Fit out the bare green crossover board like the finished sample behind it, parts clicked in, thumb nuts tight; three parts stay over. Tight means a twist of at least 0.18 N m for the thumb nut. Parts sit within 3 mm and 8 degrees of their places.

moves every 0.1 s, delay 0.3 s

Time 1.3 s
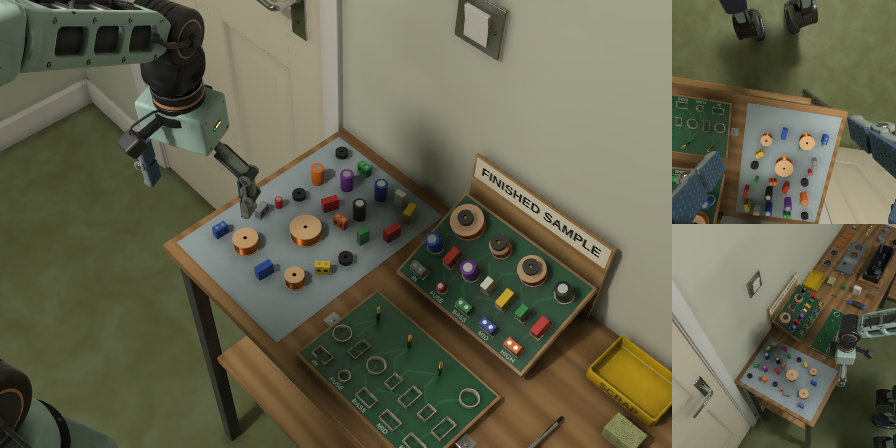C551 R449712435500600500408500540138e411601367

hold
B502501495
B509503483
B517506468
B525508454
B532510442
B536511434
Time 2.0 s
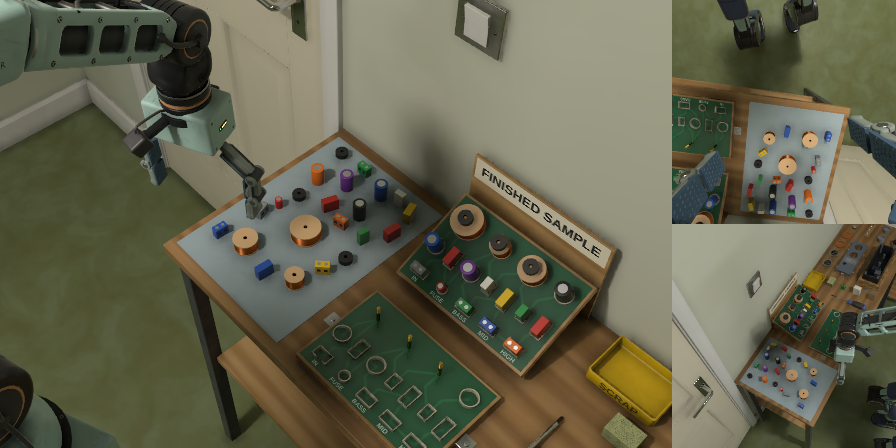C551 R453712435500600500410500543138e412601369

B537511431
B537511431
B532510439
B528509447
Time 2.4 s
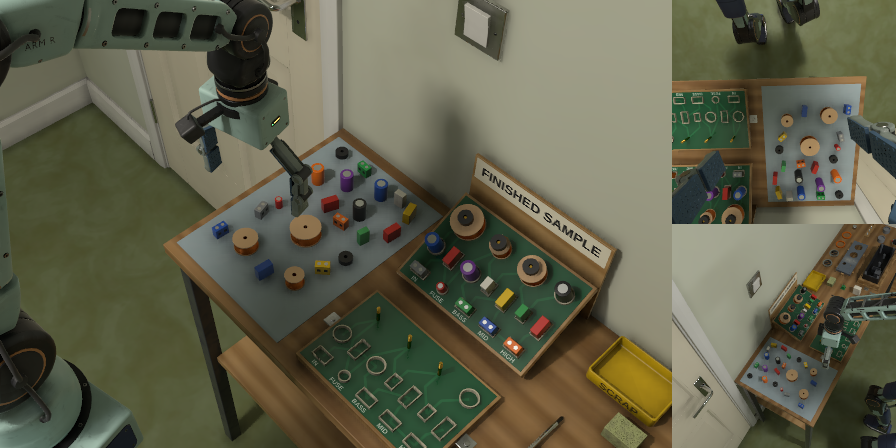C551 R471712439499600500419500559138e418601379

B521507460
B513504475
hold
hold
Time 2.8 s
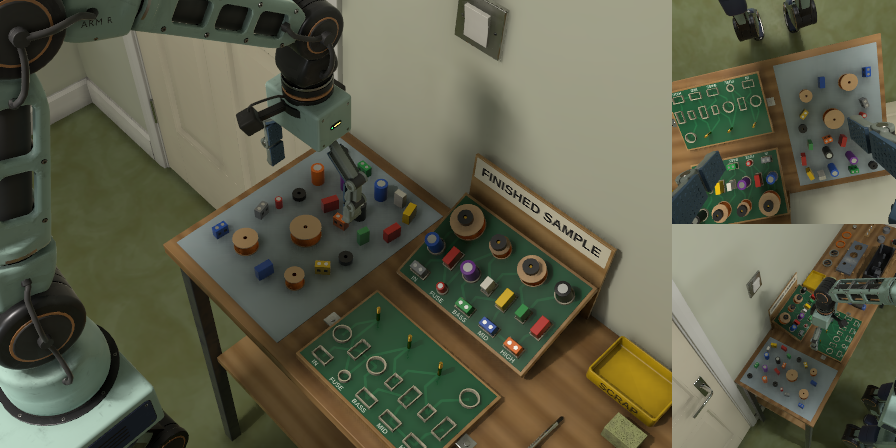C551 R490712438499600500431500572138e427601390

hold
hold
hold
hold
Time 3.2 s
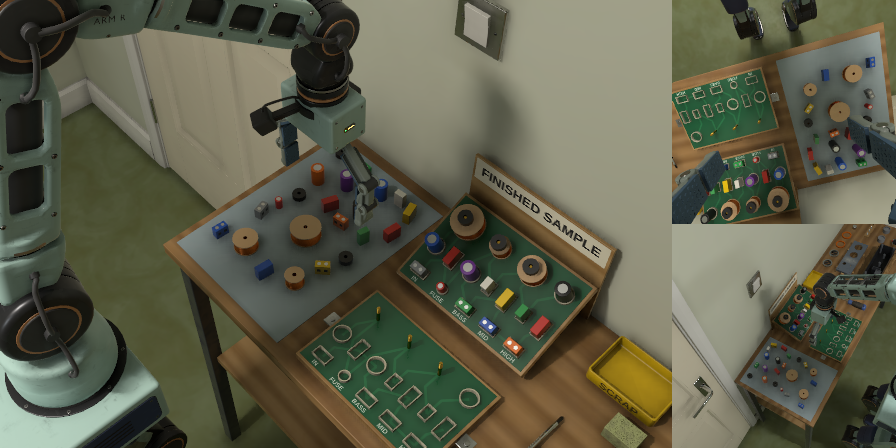C551 R492712437499600500433500574138e430601392

hold
R499502501
R494513505500503500500
R486527512500506500460
R473542524500511500460
R461550534500516500460
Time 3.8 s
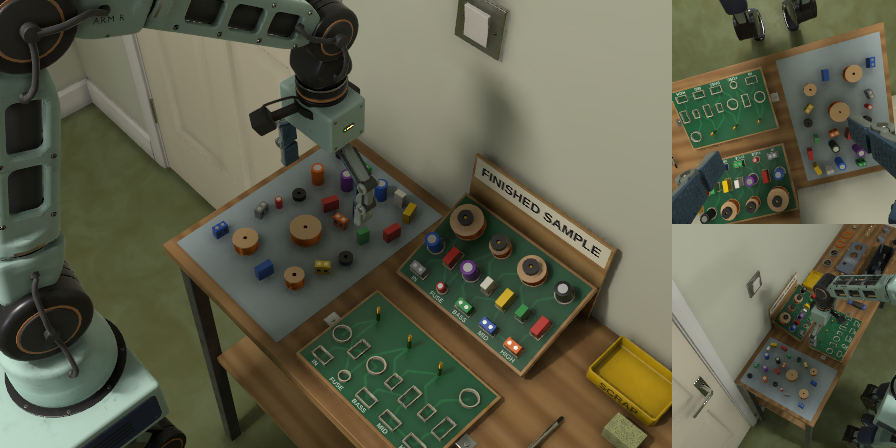C551 R492712438499600500433500574138e430601392

R454557540500519500460
R453558541501519499460
R451559541501519500460
R455555539501518500473
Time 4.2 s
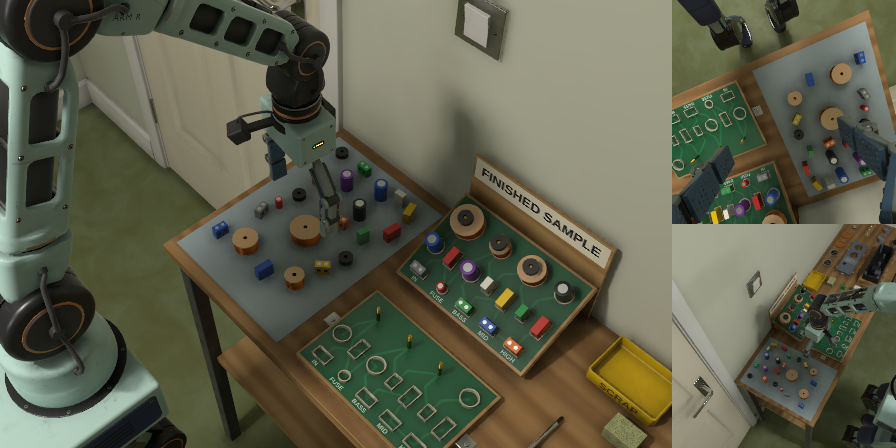C551 R481729447499600499446500584115e434603399

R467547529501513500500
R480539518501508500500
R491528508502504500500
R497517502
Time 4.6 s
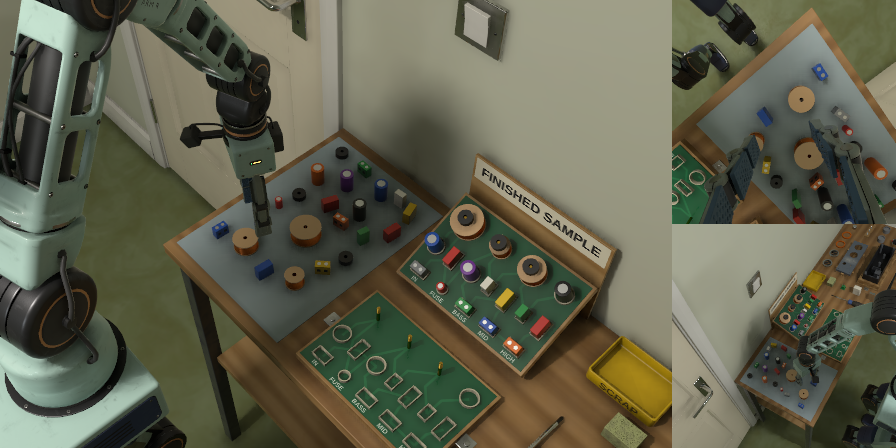C551 R461754465500600498472501596059e437612421

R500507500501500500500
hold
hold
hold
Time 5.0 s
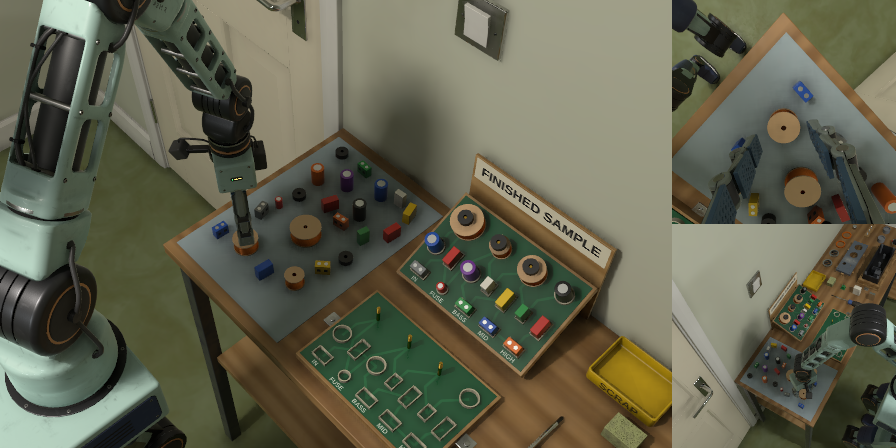C551 R456767470500600499480501598059e438620431

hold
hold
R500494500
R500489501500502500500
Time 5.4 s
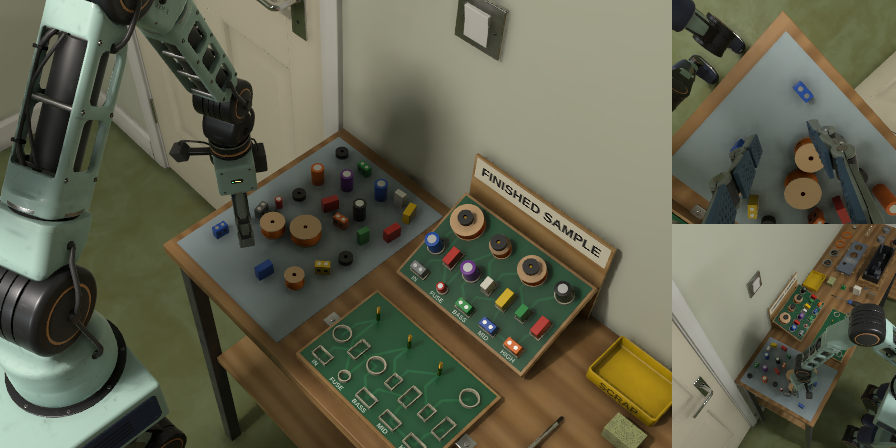C551 R456767470500600500480500598059e438620432

R504489503500508500500
R509492507500516500500
R515496512500528500500
R519499516500537500500
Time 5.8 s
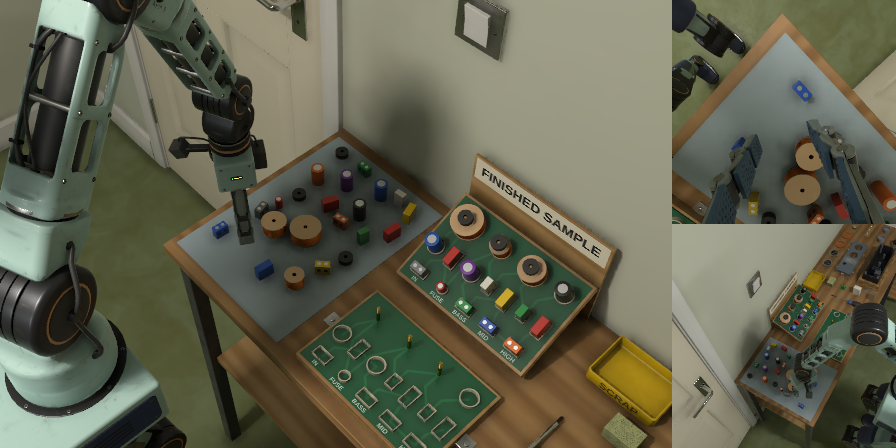C551 R456765470500600500481500598059e437619430

R520503517500538501500
R518506515500534500500
R512509510500523500500
R506511505501512500500
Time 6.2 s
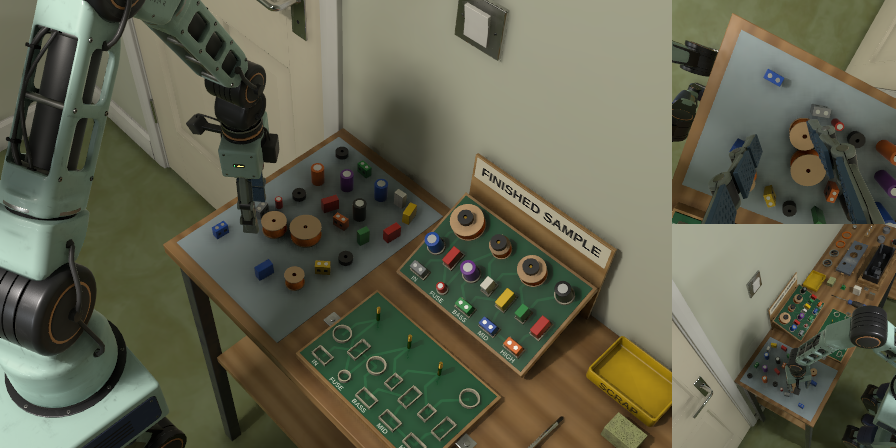C551 R462763474500600500520500598059e436620433

R503508501501505499500
R501502500500501499500
hold
hold
